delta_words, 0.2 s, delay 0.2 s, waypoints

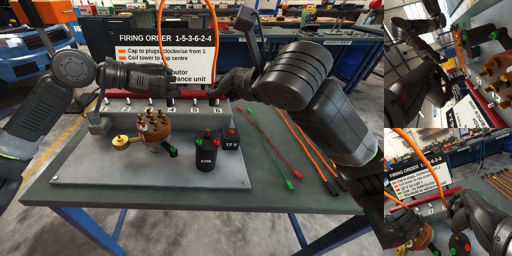R 44 201 383, -70 62 36, 47 1 88, 0, tips 18 41 106, 20 59 106, 7 45 63, -10 43 56, -22 42 51. L -56 211 418, 41 44 80, -89 1 45, 0, tips 18 -37 106, 19 -53 108, 7 -45 62, -10 -43 56, -22 -42 51. Base. Head 0 30. Camera 444, 0 65 76, 100 0 0

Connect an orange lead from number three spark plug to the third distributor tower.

R right 0 tipaway 0t502513492i501490496m500500500r500501499l500500500 L right 0 open 1t501487493i502513492m500499500r500500500l500500500 B501514491 E499501
